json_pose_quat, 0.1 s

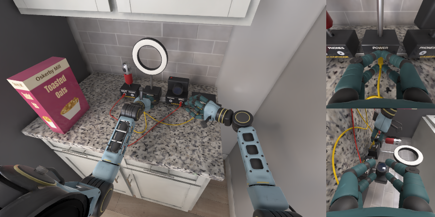R 612 130 134, 28 94 -19, -4 21 98, 20, tips 19 -18 131, 19 18 131, -19 19 131, -19 -18 131. L 638 374 54, 89 19 -42, 20 -98 -1, 0, tips 18 7 130, 19 -4 131, -19 -9 131, -19 9 131. Base. Camera 129 37 554, 66 31 -68, 43 -90 0
{"right": {"position": [0.612, 0.130, 0.134], "rotation": [0.119, 0.074, 0.767, 0.626], "gripper": 0.020, "thumb": [0.019, -0.018, 0.131], "index": [0.019, 0.018, 0.131], "middle": [-0.019, 0.019, 0.131], "ring": [-0.019, -0.018, 0.131]}, "left": {"position": [0.638, 0.374, 0.054], "rotation": [0.059, -0.840, -0.084, -0.533], "gripper": 0.000, "thumb": [0.018, 0.007, 0.130], "index": [0.019, -0.004, 0.131], "middle": [-0.019, -0.009, 0.131], "ring": [-0.019, 0.009, 0.131]}, "base": [0.000, 0.000, 0.000]}

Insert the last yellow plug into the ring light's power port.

{"right": {"ring": [-0.019, -0.019, 0.131]}, "left": {"position": [0.645, 0.376, 0.055], "rotation": [0.057, -0.842, -0.085, -0.529], "thumb": [0.018, 0.000, 0.127], "index": [0.019, 0.007, 0.125], "middle": [-0.019, 0.004, 0.125], "ring": [-0.019, -0.003, 0.125]}}
